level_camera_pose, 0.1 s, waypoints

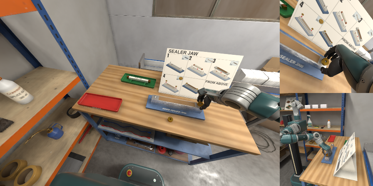R 341 435 303, -1 100 0, 26 0 97, 40, tips 15 20 124, 21 74 126, 4 74 125, -13 75 122, -28 76 109. Base. Camera 520, 0 75 66, 100 0 0
R585609326499600500526500597040t500500500i500500500m500500500r500500500l500500500 B500500500

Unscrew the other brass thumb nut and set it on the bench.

R585609326499600501581500558040m499500500
